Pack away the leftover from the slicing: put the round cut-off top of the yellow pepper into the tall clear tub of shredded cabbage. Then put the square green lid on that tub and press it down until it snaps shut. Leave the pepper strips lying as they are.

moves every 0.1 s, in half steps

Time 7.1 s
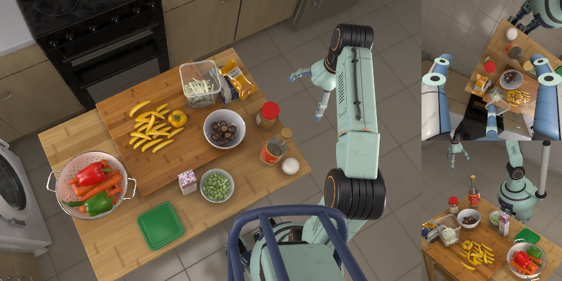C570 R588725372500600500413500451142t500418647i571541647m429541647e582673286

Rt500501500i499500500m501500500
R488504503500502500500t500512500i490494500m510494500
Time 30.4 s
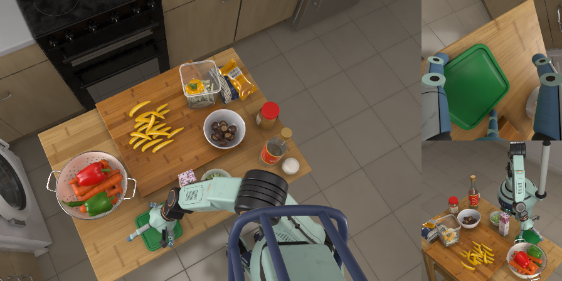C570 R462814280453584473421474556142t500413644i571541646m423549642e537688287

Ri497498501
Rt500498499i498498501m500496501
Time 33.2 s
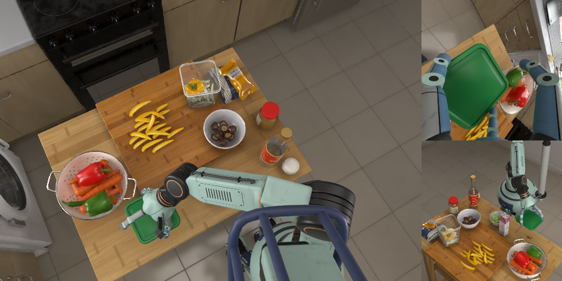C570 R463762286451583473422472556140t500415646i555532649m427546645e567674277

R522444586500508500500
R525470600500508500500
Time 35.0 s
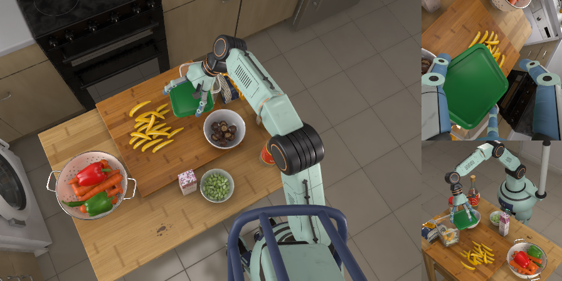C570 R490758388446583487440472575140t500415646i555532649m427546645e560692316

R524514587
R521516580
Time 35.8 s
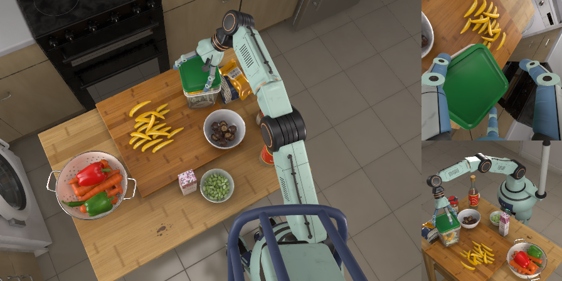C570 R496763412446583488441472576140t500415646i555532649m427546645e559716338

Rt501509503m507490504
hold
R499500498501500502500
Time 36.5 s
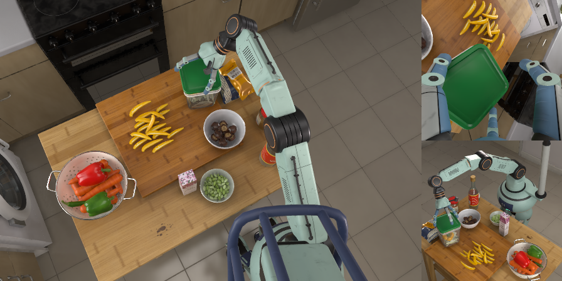C570 R497765410443581488443470576140t500416646i555532649m427546645e561712336

R501514497
R502512499
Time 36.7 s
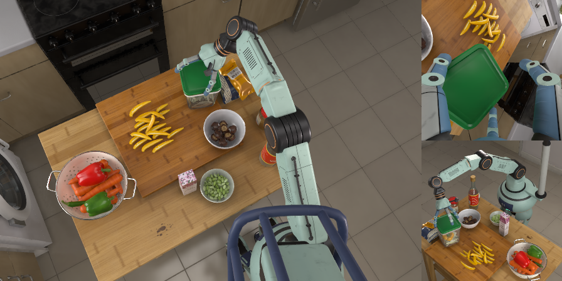C570 R497766410442581488443470576140t500416646i555532649m427546645e561712336

R502510499
R500514500
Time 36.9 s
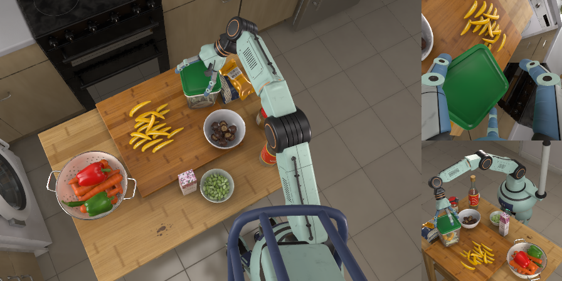C570 R497767410442581487443471576140t500416646i555532649m426547644e561712336

hold
hold
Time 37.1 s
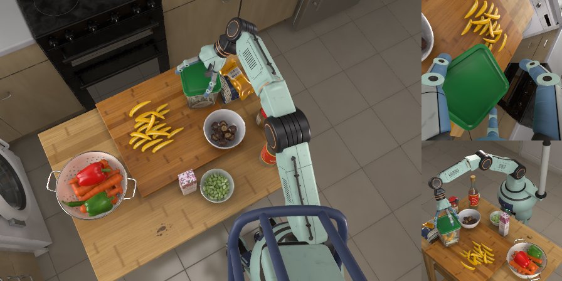C570 R497768410442581487442471576140t500416646i555532649m427547644e561712336

hold
hold
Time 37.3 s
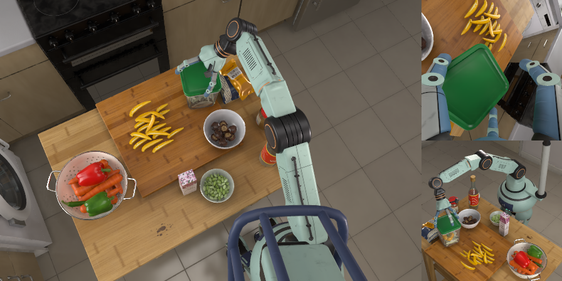C570 R497768410442581488442471576140t500416646i555532649m427547644e561712336

R498500501t501506502m507493504
R498496501t500502501m502497502
R498496501t500499500i501501500m499501499
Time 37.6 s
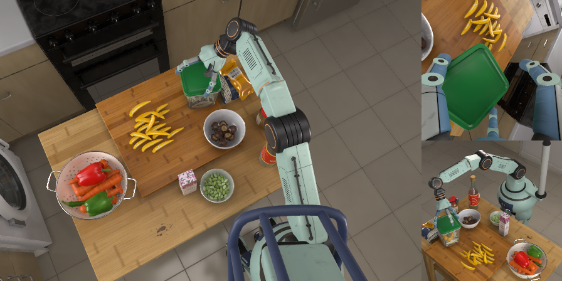C570 R497768410442581488442471576141t500415646i555532649m426547644e561712336

R498494501t500497499i503502500m497501498
R496490501t500496498i505503501m496502497
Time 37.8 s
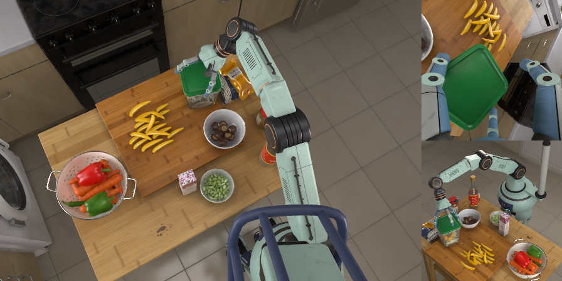C570 R497767410442581488443470576142t500413645i556532649m425548643e561712336

R494488502t500490493i520511494m491503493
R494488500t500495496i519511493m496499497
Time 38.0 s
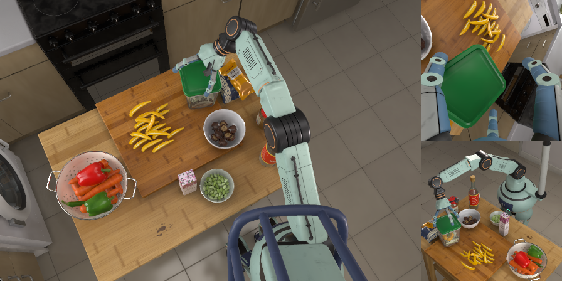C570 R496766410442581488443470576142t500409643i563536649m422549641e561712336

R493488499t500499498i515509493m499497500
R496492500t500502501
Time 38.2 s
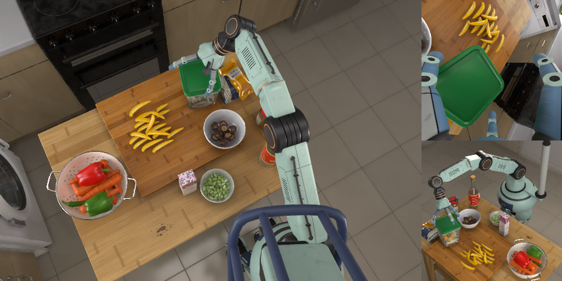C570 R496764410442581488442470576142t500407640i575543643m420548640e560712336

R498496501i504502498
Rt500501501i502501499
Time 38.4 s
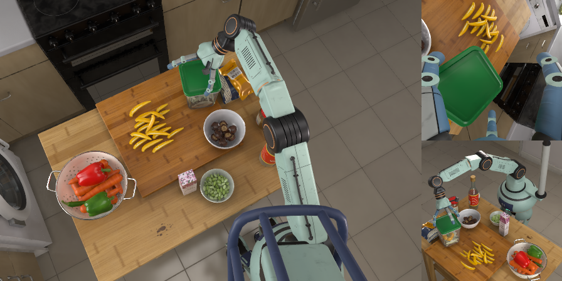C570 R496764410442581488443470576142t500408641i578545642m421546641e560712336

hold
Rt500508504i495497503m505497503
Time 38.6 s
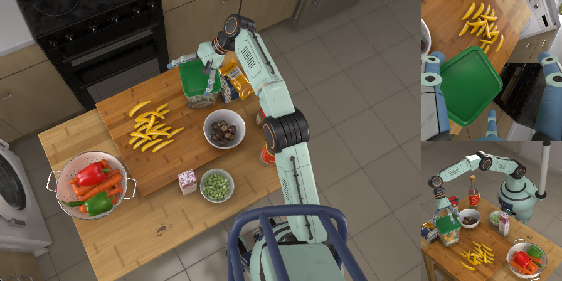C570 R495764410442581488443470576142t500409642i578545642m421546641e560712336

R502502499t500513505i490494505m510494506
R503502501
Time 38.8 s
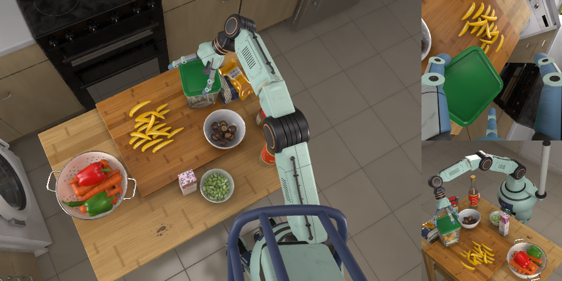C570 R496764410442581488442470576142t500418645i572541645m427543645e560712336

R505502502t500507502i492496503m508495503
R505502502i487493501m511493501
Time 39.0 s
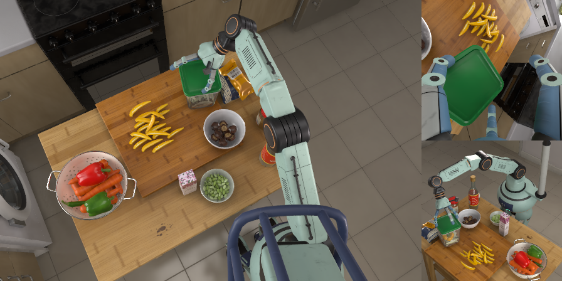C570 R496764410442581488442470576140t500422647i567539647m432539647e560712336

R504502500t500502500m511493500
R504502500t500504500i490494500m510494500
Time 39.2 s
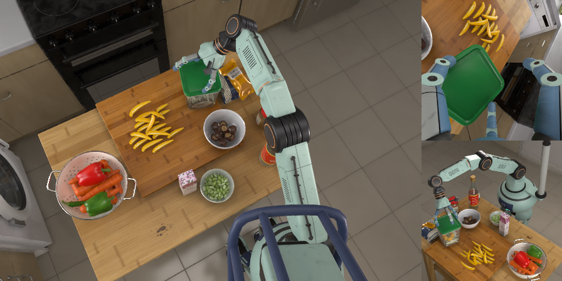C570 R497765410442581488442470576126t500423647i558534647m440534647e561712336

R507500501t500510500i497498500m504498500
R507500501t500510500i498499500m503498500
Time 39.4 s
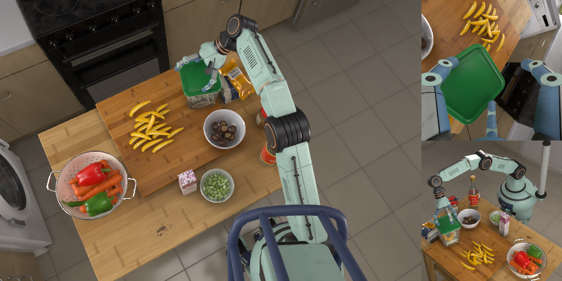C570 R497765410442581488443470576118t500430647i556533647m443533647e561712336

R504502500t500505500i499499500
R503502501t500503502i488493501m513493501
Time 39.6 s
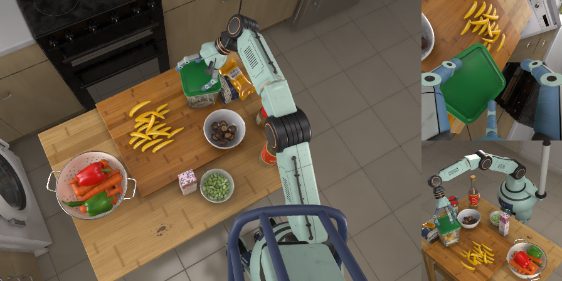C570 R498765410442581488443470576114t500433647i555532647m444532647e561712336

R503502501t500501500i499500500m501500500
R503502501t500507500i492495500m508495500
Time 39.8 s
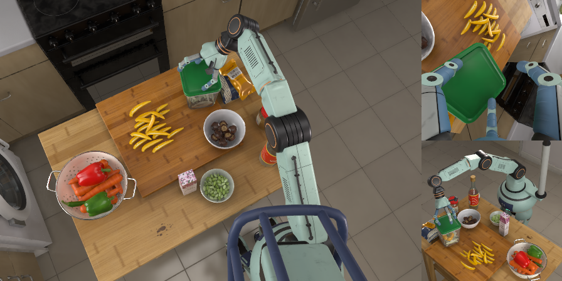C570 R498765411442581488443470576106t500435648i551530647m449530647e561712336

R502506499t500502499i505503499m495503499
R500512500
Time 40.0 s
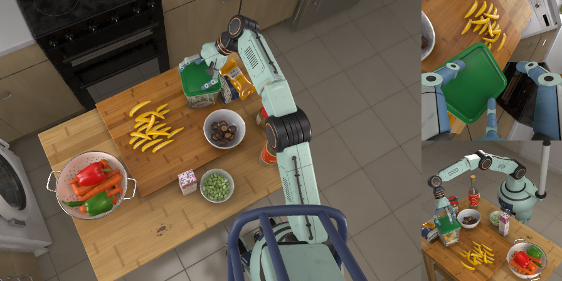C570 R498766411442581488443470576105t500438647i551530647m449530647e561712336

R500516500
R500520500
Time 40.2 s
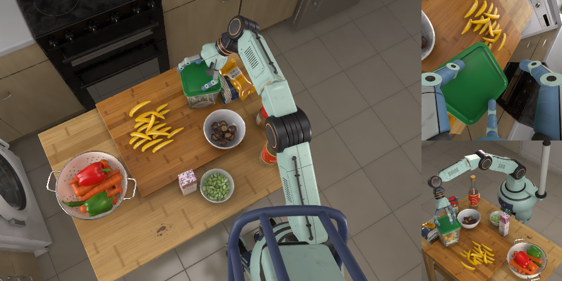C570 R499766410442581488443470576108t500438647i555532647m448532646e561712336

R500528500t500498500m497501500
R499532503m495500500
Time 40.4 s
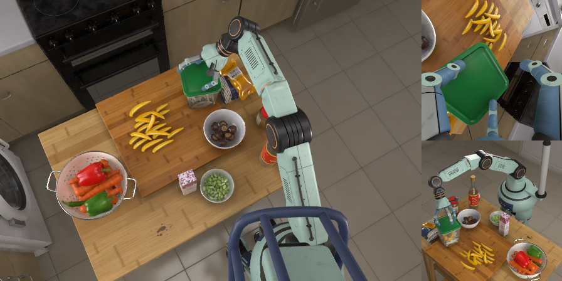C570 R499767410442581488443471577108t500440647i555532646m448534646e561712336

R498532505t500495500
R496532506t500494500
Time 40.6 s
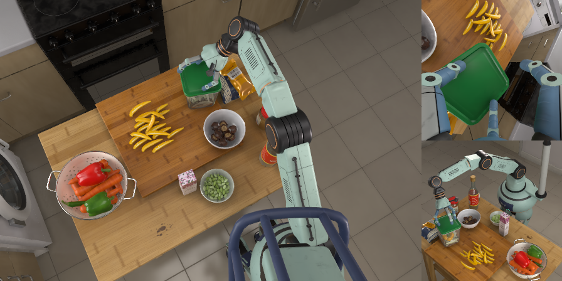C570 R499767410443581488443471577108t500440647i555532646m449535646e561712336

Rt500493500m493497501
Rt500492500
R496528506t500491500m492497501
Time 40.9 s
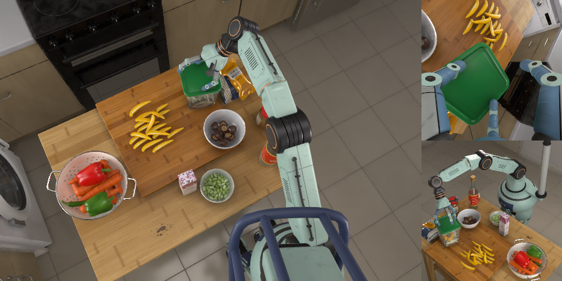C570 R499767410443581488443471577108t500440647i555532646m449535647e561712336

R496514506t500490499m491496500
R496496506t500489499m490496500
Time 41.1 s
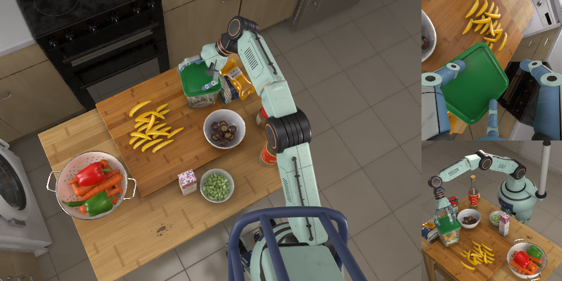C570 R499767410443581488443471577109t500437647i555532646m448533647e561712336

R501472504m489496499
R511448500
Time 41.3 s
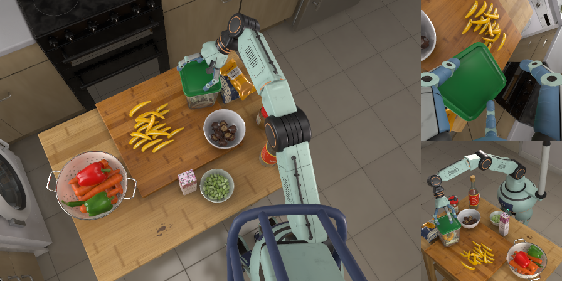C570 R499763411443581488443471577118t500430646i555532646m440530647e562712336

R529438491t500504500m500500499
R547442483501500502500t500506501m505502500
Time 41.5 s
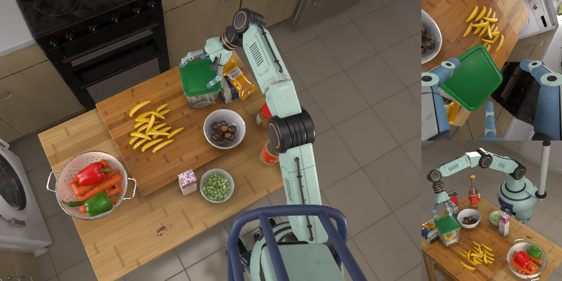C570 R503756409442581488443470576116t500432646i555532646m440530646e563710335

R560448478
R560454478
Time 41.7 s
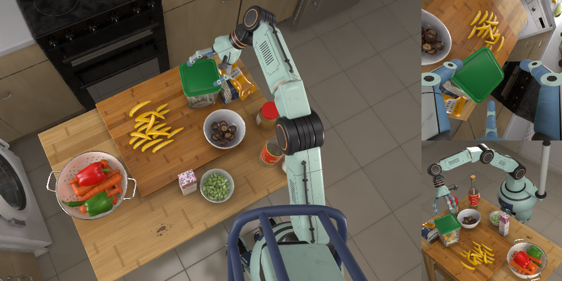C570 R509751407442580488443470576113t500435647i555532646m443532646e567704331

R548466481t500501500
R533478487m501500500
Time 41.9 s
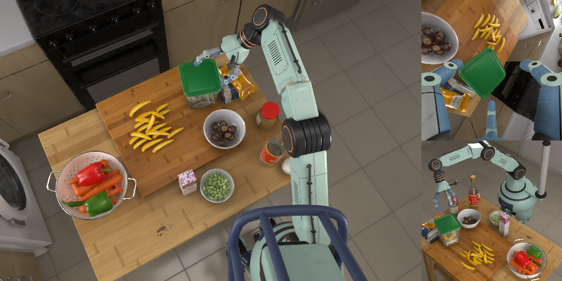C570 R514747405442580488443470576112t500436647i555532646m444532646e569700329

R517490493
R506496498
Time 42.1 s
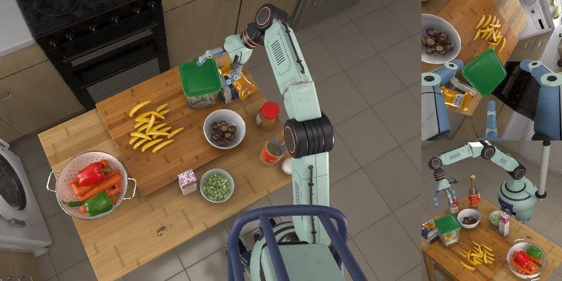C570 R516746405442580488443470576112t500436646i555532646m444532646e570699328

hold
hold
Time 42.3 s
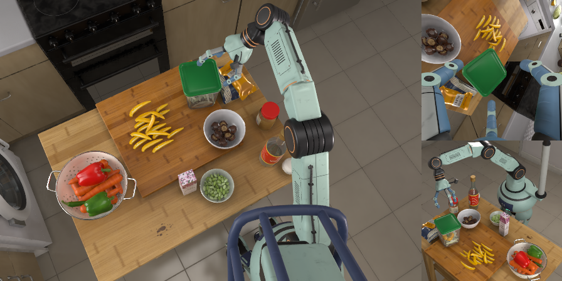C570 R516746405442580488443470576112t500436646i555532646m444532646e570699328

R500502500
hold
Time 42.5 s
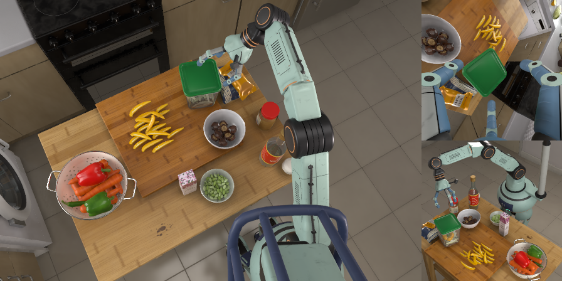C570 R516746405442580488443470576112t500436646i555532646m444532646e570699328

hold
hold
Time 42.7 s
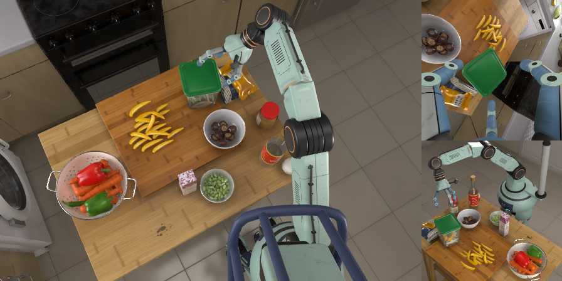C570 R516746405442580488443470576112t500436646i555532646m444532646e570699328

hold
hold
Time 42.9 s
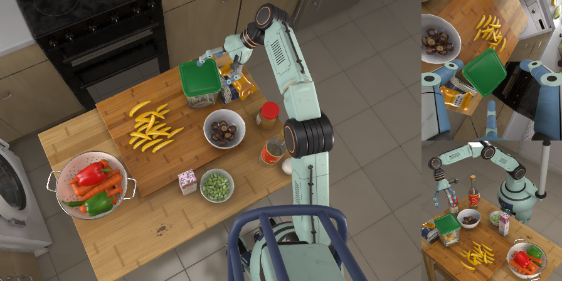C570 R516746405442580488443470576112t500436646i555532646m444532646e570699328

done
